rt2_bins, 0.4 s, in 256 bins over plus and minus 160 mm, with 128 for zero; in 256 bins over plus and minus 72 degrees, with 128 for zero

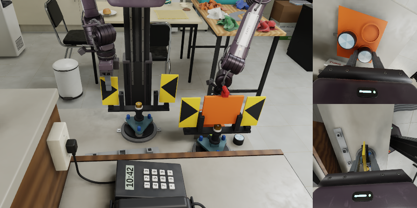R 335 -114 244, -1 0 -100, -100 0 1, 28. L 310 360 45, 1 0 -100, -27 96 0, 42. Base. Camera 1193 -2 764, -81 7 -58, 7 100 3

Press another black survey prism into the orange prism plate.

0 128 128 128 128 128 128 190 127 128 128 128 128 128 129 128 128 128
